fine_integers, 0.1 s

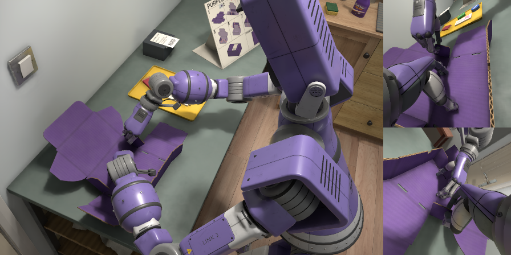R 530 -62 60, 35 -3 -94, 9 100 0, 0, tips 17 37 106, 20 51 108, 6 45 63, -10 43 56. L 491 54 18, 2 -2 -100, -50 86 -3, 85, tips 14 3 124, 23 -95 125, 8 -99 124, -10 -40 66. Base. Camera 154 612 994, 16 -64 -75, -94 -33 8
53005,-6241,5969,1277,27795,-172,0,1691,3686,10593,1953,5060,10789,632,4495,6269,-1012,4255,5636,49090,5407,1751,-8119,30162,-467,8471,1396,250,12400,2345,-9547,12512,850,-9894,12441,-1017,-3985,6568,0,0,0

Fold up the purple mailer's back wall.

51156,-5985,5497,1228,27895,-167,0,1982,5322,9560,2264,3538,9532,631,4497,6259,-1008,4173,5687,48982,5785,255,-8327,30325,55,8094,1595,-155,12485,2349,-9557,12509,446,-9979,12646,-1015,-4049,6571,0,2,-1
